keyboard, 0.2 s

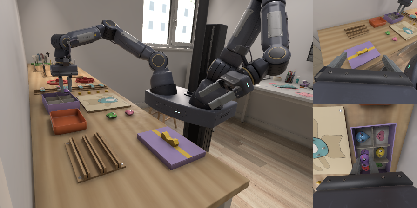R -427 253 878, 0 100 0, -79 0 -61, 24. L 173 159 556, -82 57 -2, -2 0 100, 110. Base. Camera 1115, 2 32 95, 100 -7 0

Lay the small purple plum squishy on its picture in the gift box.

R> f14 x1
